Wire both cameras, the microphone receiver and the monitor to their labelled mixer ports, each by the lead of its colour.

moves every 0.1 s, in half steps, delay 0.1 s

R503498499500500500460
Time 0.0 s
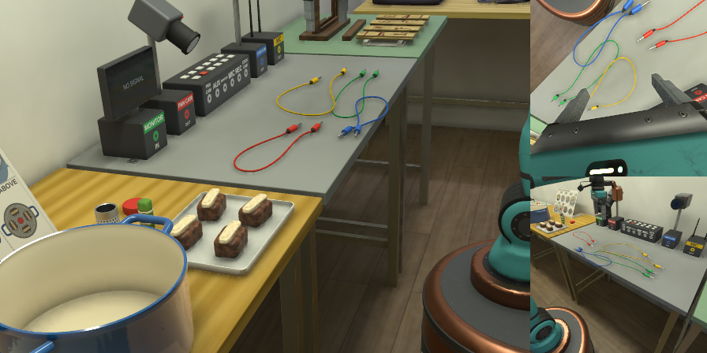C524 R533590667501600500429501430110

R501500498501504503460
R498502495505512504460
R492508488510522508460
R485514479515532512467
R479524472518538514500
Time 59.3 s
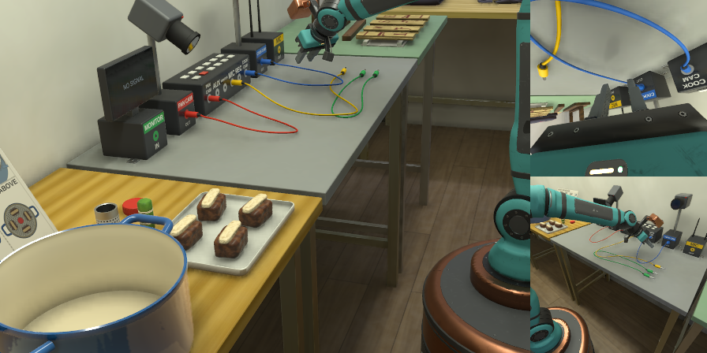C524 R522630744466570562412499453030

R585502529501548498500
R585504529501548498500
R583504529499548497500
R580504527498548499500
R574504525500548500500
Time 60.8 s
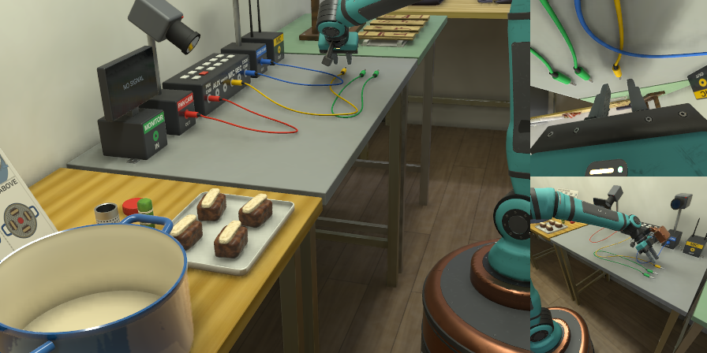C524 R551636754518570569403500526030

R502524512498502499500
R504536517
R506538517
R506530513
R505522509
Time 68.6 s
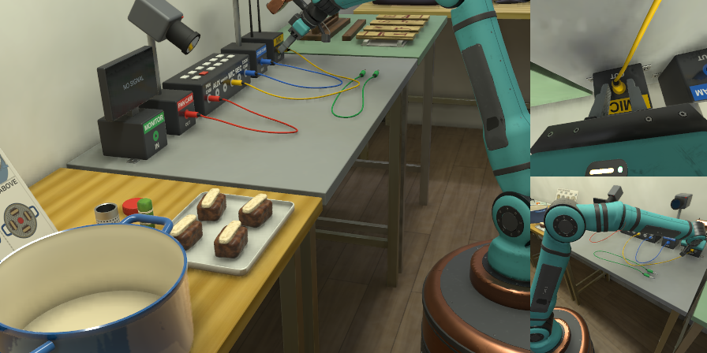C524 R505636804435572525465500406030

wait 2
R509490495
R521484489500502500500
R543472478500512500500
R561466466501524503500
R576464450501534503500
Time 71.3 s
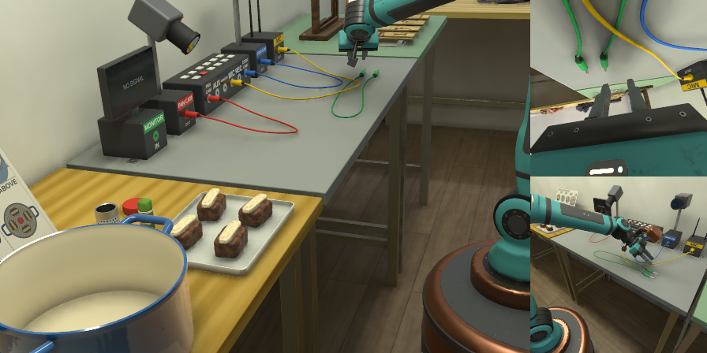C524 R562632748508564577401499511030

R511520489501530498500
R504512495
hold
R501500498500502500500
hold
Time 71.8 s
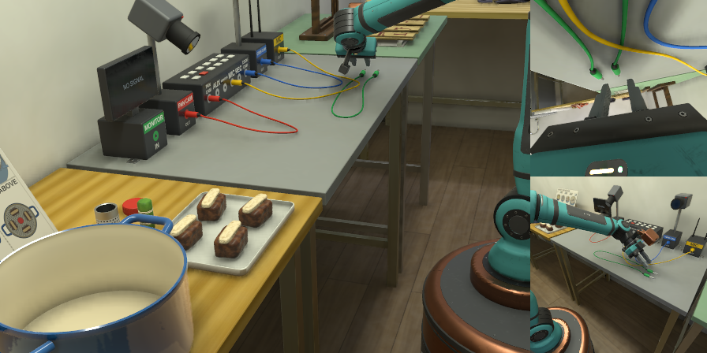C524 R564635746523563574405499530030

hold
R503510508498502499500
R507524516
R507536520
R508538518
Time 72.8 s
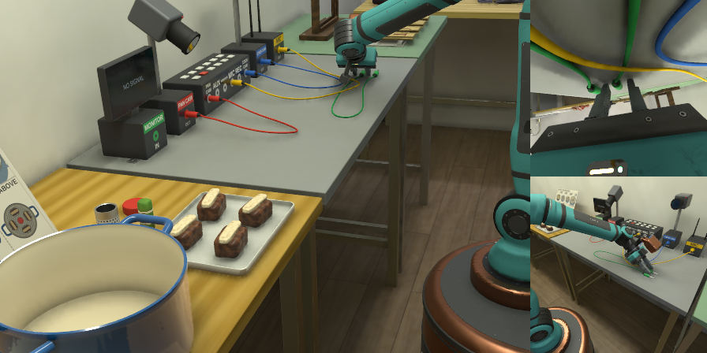C524 R565644750524563574405500531030

R503498499500500500470
R501498498
hold
hold
hold
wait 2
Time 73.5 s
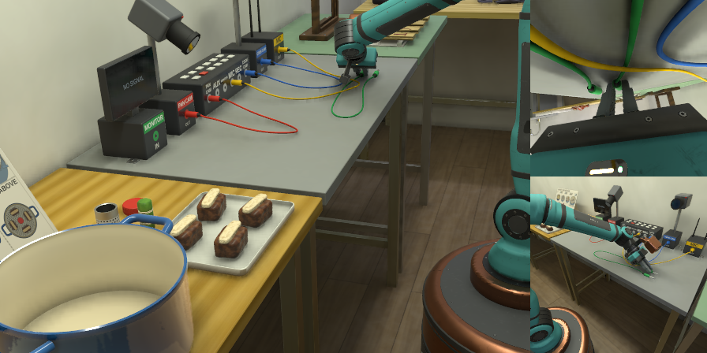C524 R565644750524563574405500531013

hold
R502498501
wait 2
R510490497
R516480491
R528464479499494502500
R532454463500486500500
R527450442500480500500
R516454422500476500500
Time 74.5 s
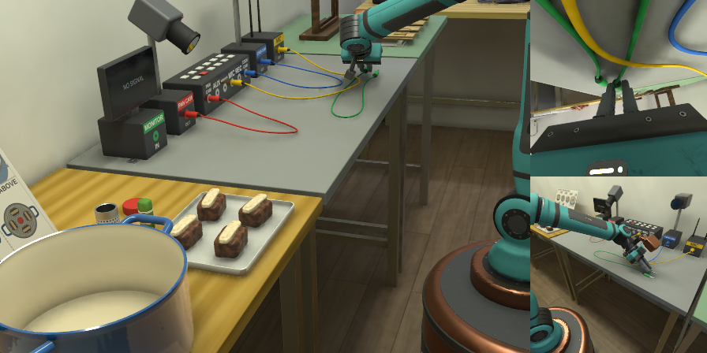C524 R569640747522563574404500529013

R494470407499474502500
R477484401499472502500
R463494397500472500500
R458498400500472500500
R456498399500472500500
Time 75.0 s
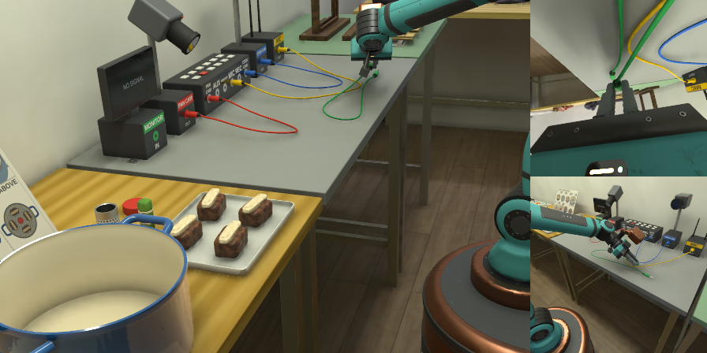C524 R568634728507563577400500510013

R454500400497472501500
R452500399497472501500
R449500400497472501500
R447500401500472500500
R444498403500472500500
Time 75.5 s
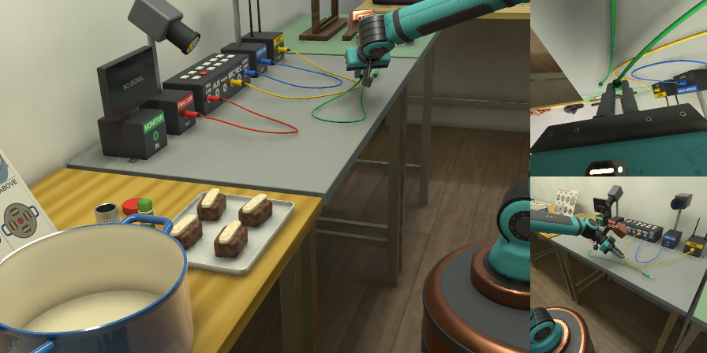C524 R557634707492563577401500489013

R441498404500472500500
R439498405499472502500
R434500405497472501500
R432500406497472501500
R426500409498472499500
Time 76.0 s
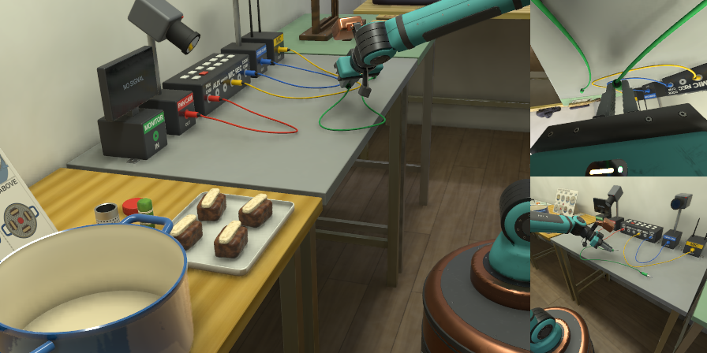C524 R545634686476563574405500469013

R424498410500472500500
R421498411499472502500
R417498411499472502500
R414498414499472502500
R409500415500472500500
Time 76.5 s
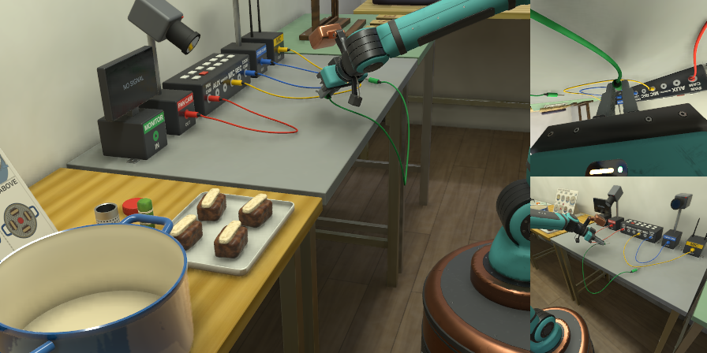C524 R528634666461563567413500450013

R406498418500472500500
R401498418500472500500
R399498419497472501500
R396498420497472501500
R393498421499472502500
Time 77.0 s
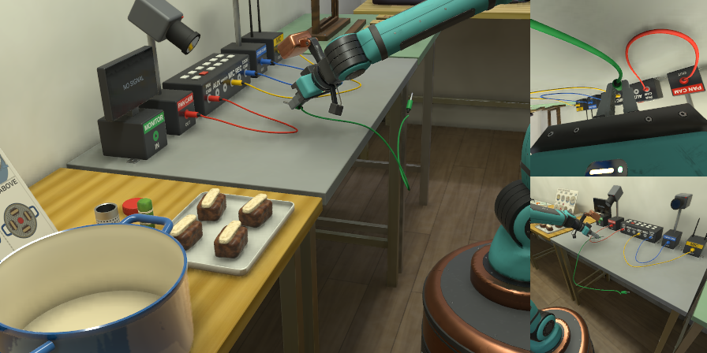C524 R508634648449563558425501434013

R391498422499472502500
R388498424499472502500
R388498425499472502500
R385496427499472502500
R383496426499472502500
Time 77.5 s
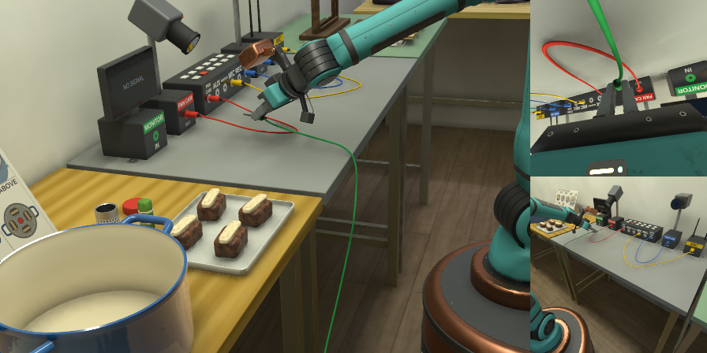C524 R484634632438564546440500420013

R381496427499472502500
R382496430499474502500
R386496434499476502500
R393498438499478502500
R407502452
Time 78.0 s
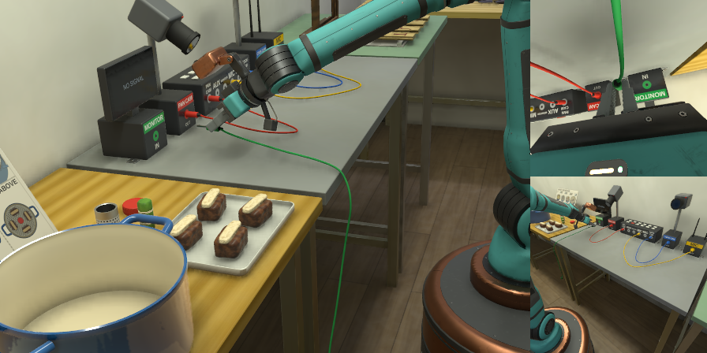C524 R459634616430564533457500410013

R422506469499492502500
R445506487
R467504498
R486502503
hold
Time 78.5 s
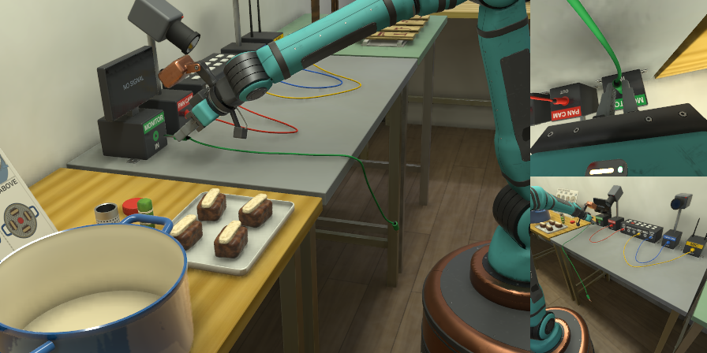C524 R443636609428563528463500407013

hold
hold
hold
hold
hold
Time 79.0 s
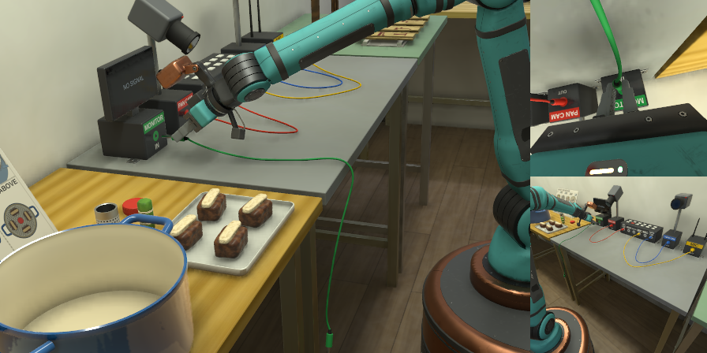C524 R442636609428563528464500407013

hold
hold
hold
hold
hold
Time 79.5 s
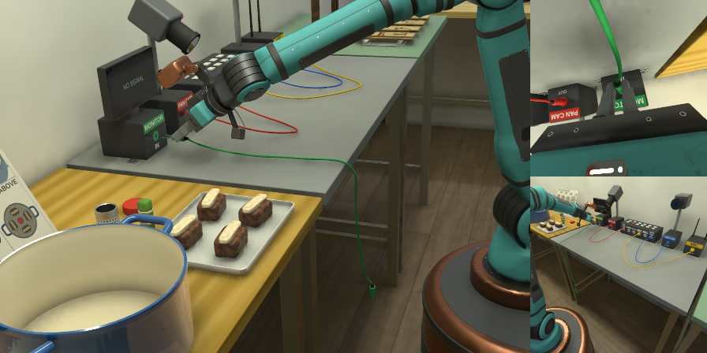C524 R442636609428563528464500407013

hold
R498496499501498498500
R494494500
R488494502
R485496505
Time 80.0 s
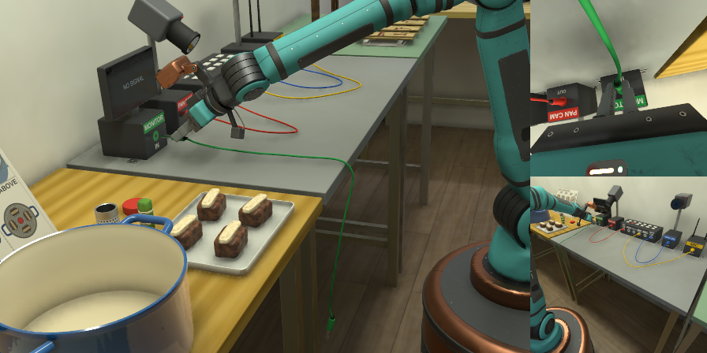C524 R441636609428564528464500407013

R482496508
R479496509
R477496510
R474496511
R469496513
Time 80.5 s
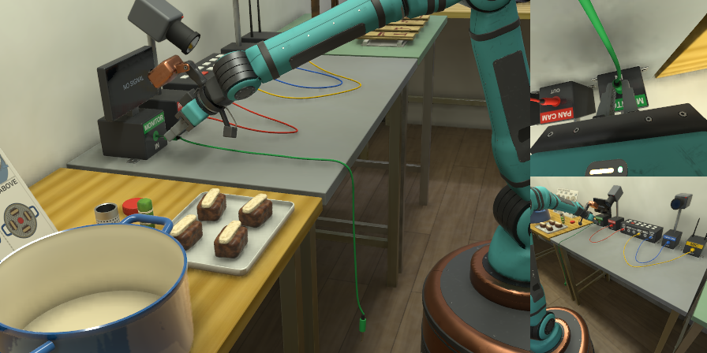C524 R437636611428564527464500407013

R469496513
R471496512
R477496510
hold
hold
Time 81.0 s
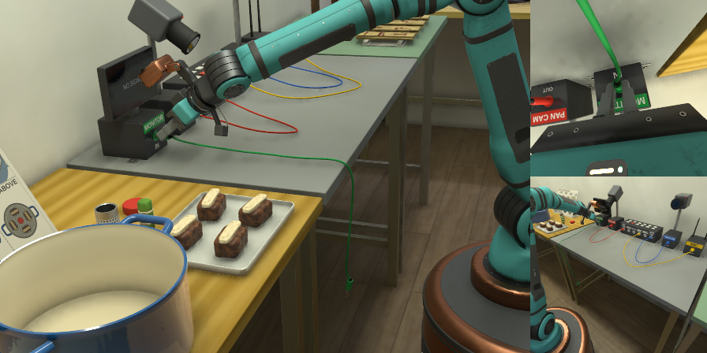C524 R433636612429565528464501407013

hold
hold
hold
hold
hold
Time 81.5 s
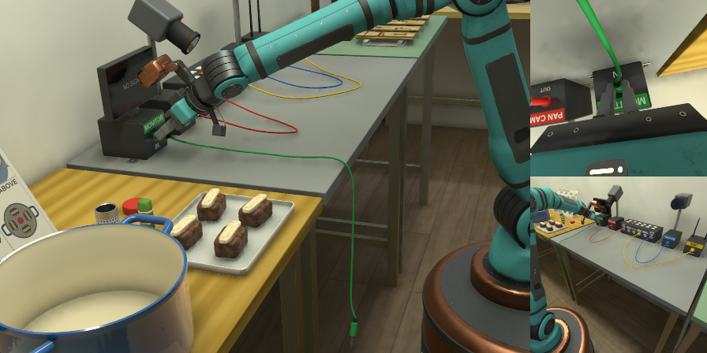C524 R432636613429565528464500407013

hold
hold
R497496503
R499496502501500503517
R500496500
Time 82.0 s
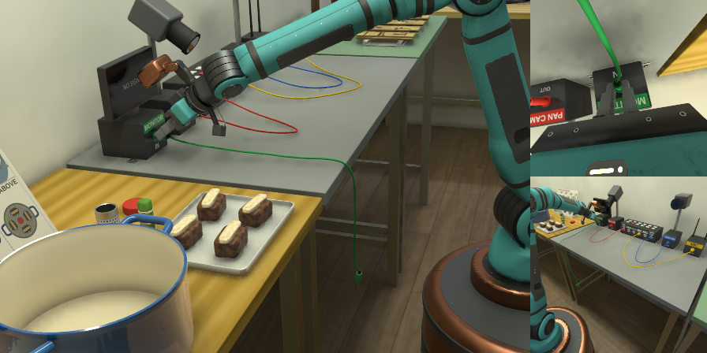C524 R432636613429565528464500407013

hold
R505494498
hold
hold
hold
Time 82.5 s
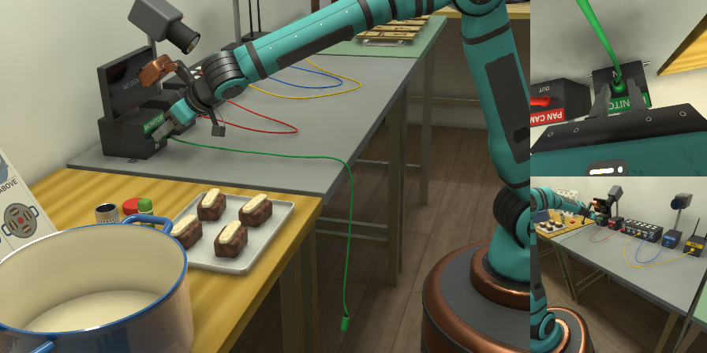C524 R431636613428564528464501407030

hold
hold
R504496501
R506496502
hold
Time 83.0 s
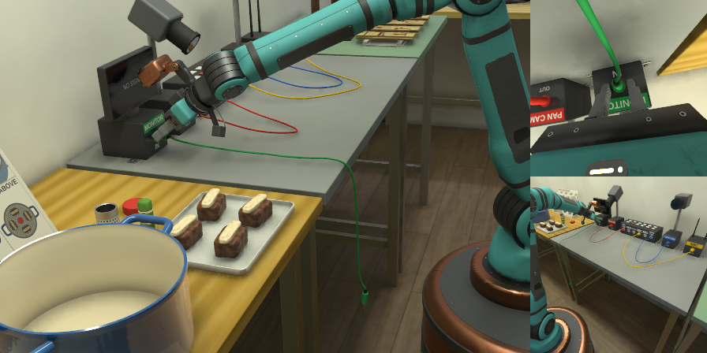C524 R431636613428564528464501407030

hold
hold
hold
hold
R503496499
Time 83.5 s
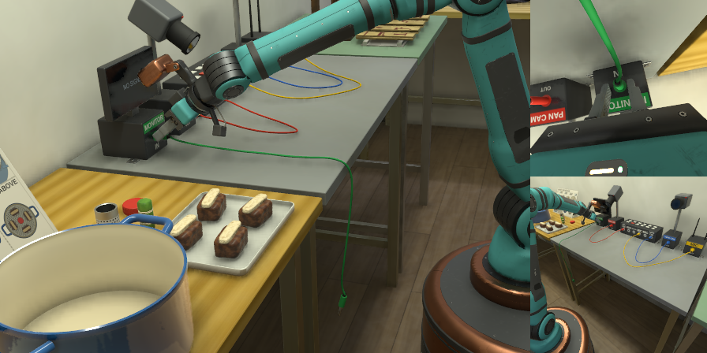C524 R432636613428564528464501407030

hold
hold
hold
hold
hold
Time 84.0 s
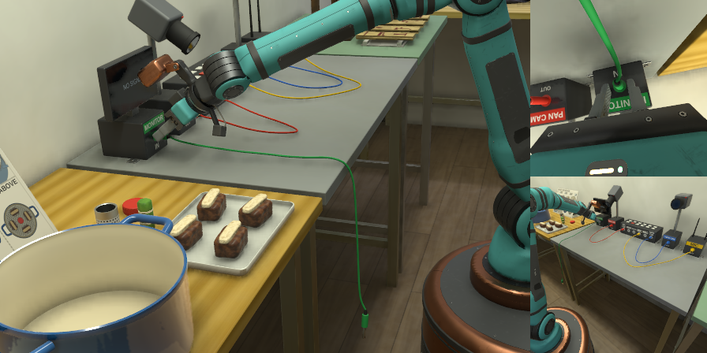C524 R432636613428564528464501407030

hold
hold
hold
hold
hold
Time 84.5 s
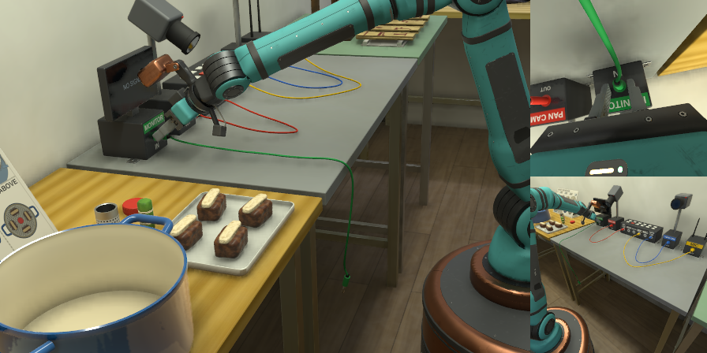C524 R432636613428564528464501407030

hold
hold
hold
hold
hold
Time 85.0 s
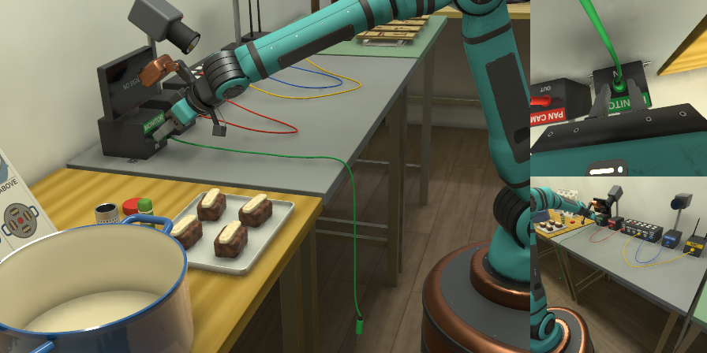C524 R432636613428564528464501407030

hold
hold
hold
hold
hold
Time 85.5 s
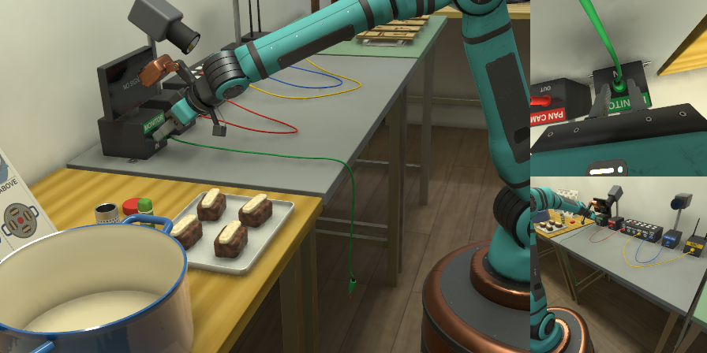C524 R432636613428564528464501407030

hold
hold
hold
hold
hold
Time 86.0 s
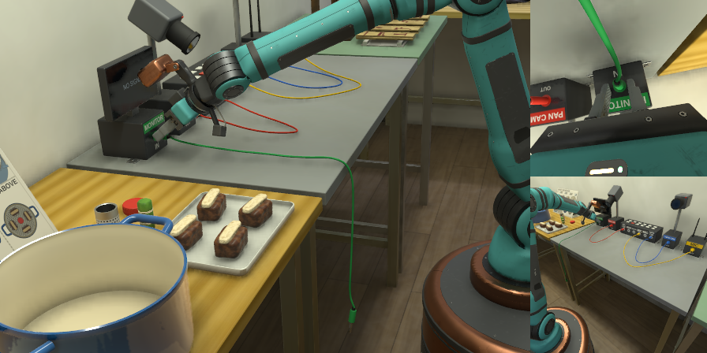C524 R432636613428564528464501407030

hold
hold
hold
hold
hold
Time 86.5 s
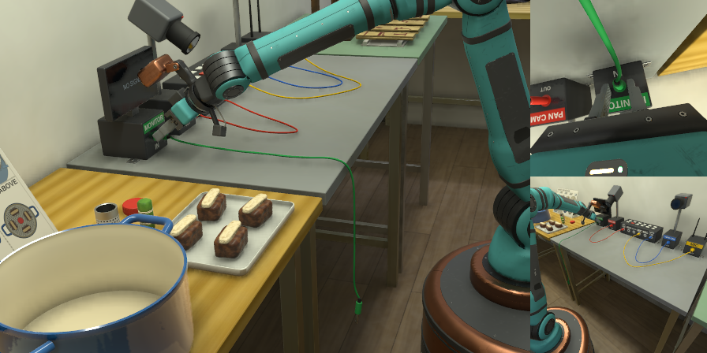C524 R432636613428564528464501407030

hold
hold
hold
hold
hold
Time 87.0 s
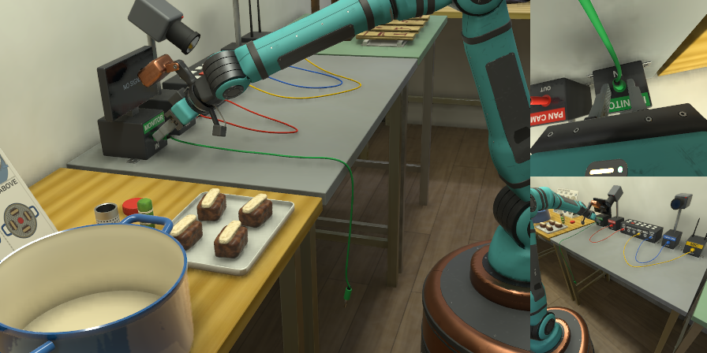C524 R432636613428564528464501407030

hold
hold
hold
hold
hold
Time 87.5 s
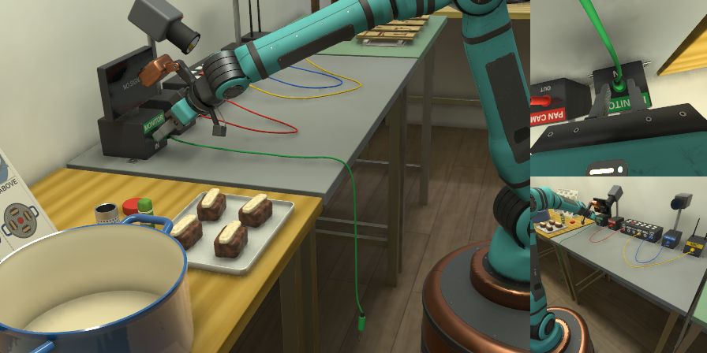C524 R432636613428564528464501407030

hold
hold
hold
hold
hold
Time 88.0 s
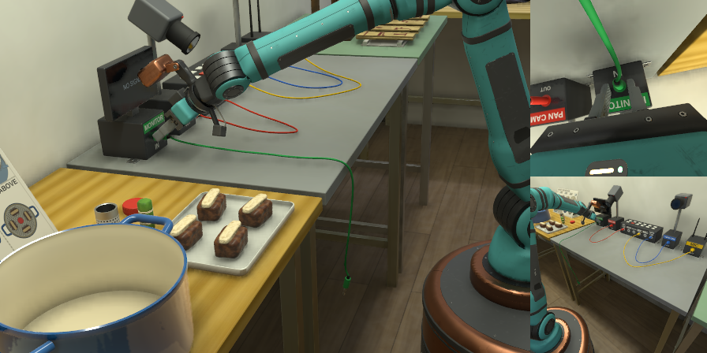C524 R432636613428564528464501407030

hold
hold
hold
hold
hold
